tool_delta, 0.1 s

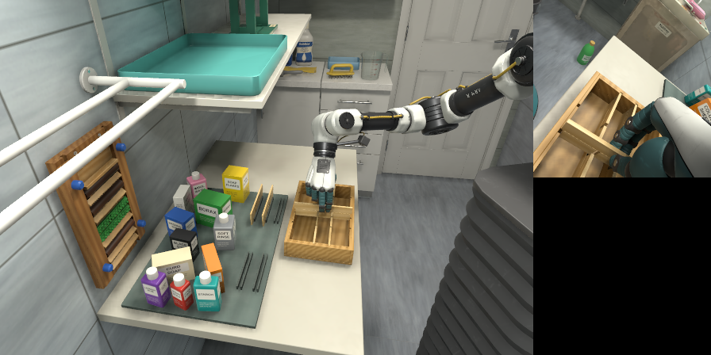R 151 609 806, 1 100 0, -22 0 -98, 0, tips 15 40 124, 23 55 126, 7 56 125, -10 43 56, -22 41 51. Base. Camera 696, -1 54 84, 100 2 0

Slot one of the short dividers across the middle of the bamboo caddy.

R500500507500500500499t503515495i498491497m499493497r500499500l500500500 B500500500
